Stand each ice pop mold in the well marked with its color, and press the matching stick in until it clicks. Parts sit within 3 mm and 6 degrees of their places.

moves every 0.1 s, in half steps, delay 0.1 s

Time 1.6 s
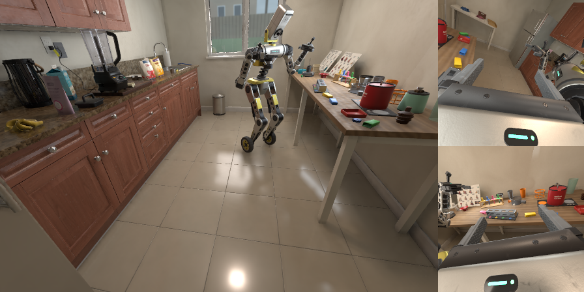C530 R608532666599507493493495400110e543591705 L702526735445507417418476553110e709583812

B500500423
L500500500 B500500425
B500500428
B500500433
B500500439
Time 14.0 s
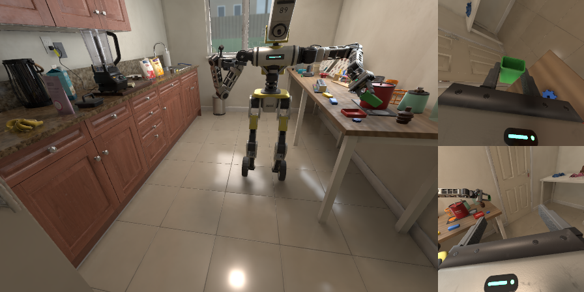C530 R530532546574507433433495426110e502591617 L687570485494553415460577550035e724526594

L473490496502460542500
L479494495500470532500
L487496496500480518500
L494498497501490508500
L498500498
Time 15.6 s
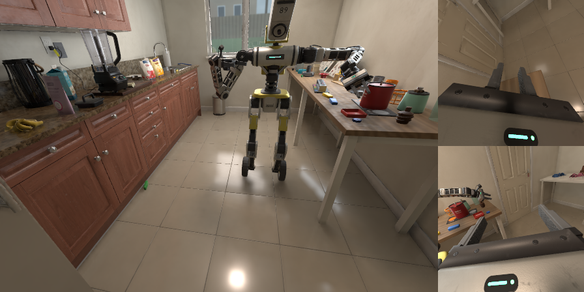C530 R530532546573507432433495426110e502591617 L682568484502553415432562538032e724529587

B504500484
B506500475
L498500498 B508500467
B510500459
R498500500 B512499452
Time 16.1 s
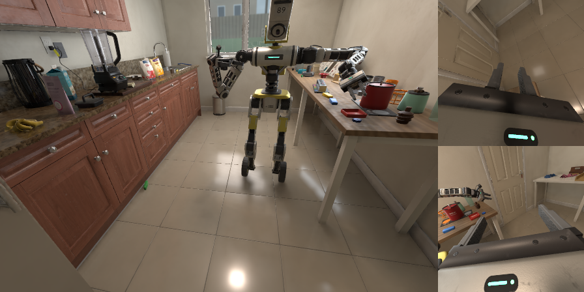C530 R522532550566507425425495434110e502591624 L666568472493553415436562545032e719529570

B513499446
L498500500 B514499440
B516499434
B517499429
B518499426
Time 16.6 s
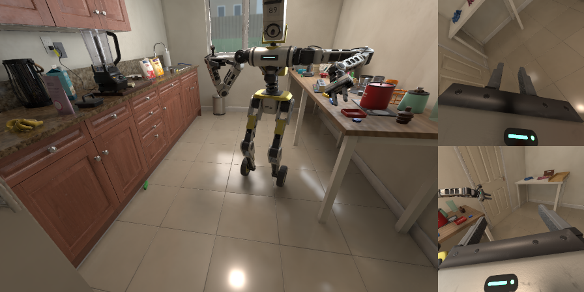C530 R505532563546507411412495454110e503591639 L626569452473553420448562559032e702529535

R500500502 B518499423
B519499421
L498500500 B519498420
B520498420
B519499420
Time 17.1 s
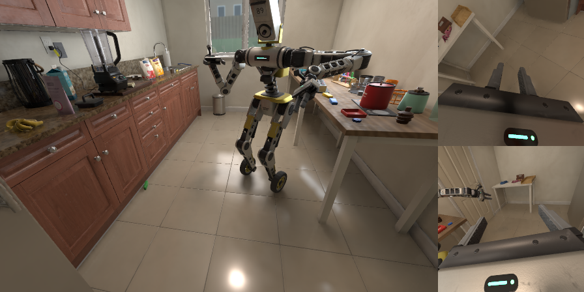C530 R489532584517507402402495483110e511591657 L571569441450553432469562571032e668529497

B519499422
L502498500 B518499425
B517499428
B516499432
B515499437
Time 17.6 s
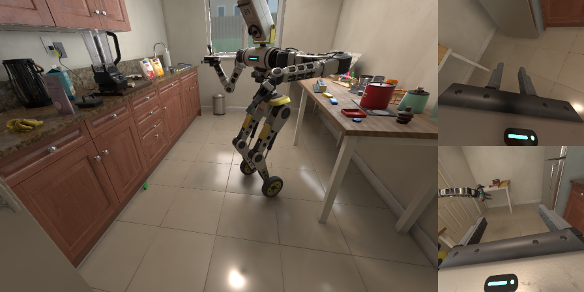C530 R481532607488507401401495511110e522591670 L519568447432553449490562577032e628529473

B514499443
L502500500 B512499449
R500500498 B511499456
B509500463
B507500472
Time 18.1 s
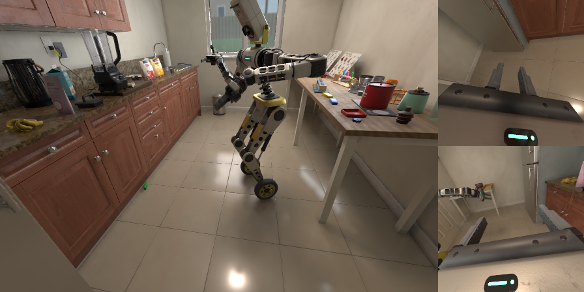C530 R479532623470507405405495529110e531591678 L487568459424553462505563578032e599529464

L502500500 B505500480
B503500488
R500500498 L502500498
R500500498 B506500500
L502500500 B516500501
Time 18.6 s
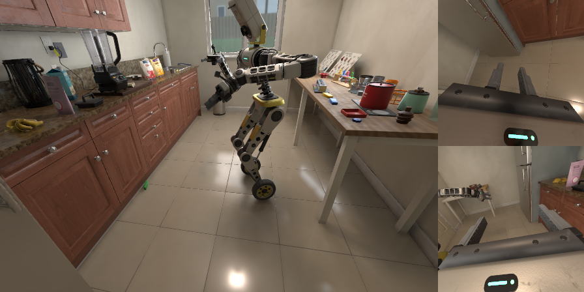C530 R479532626466507406406495533110e533591679 L480568461422553465508563578032e592529463

B527500500
B537500500
B545500500
B551500500
B557500500
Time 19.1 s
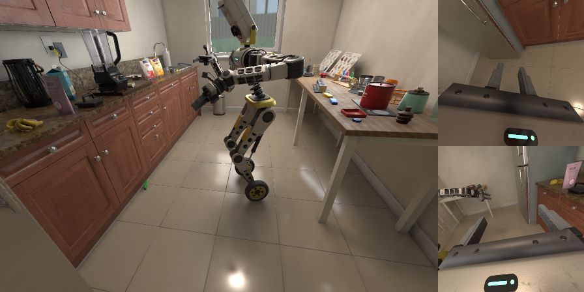C530 R454532621466507406406495533110e512591675 L456568457422553465508562578032e571529459

B562500501
B565500501
B566500500
B566500500
B564500500
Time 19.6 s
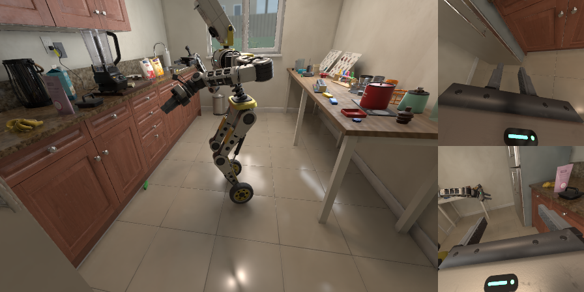C530 R422532616467507406406495533110e476591669 L424568452423553465508562578032e536529453

B560500500
B556500501
B550500501
B542500500
B534500500
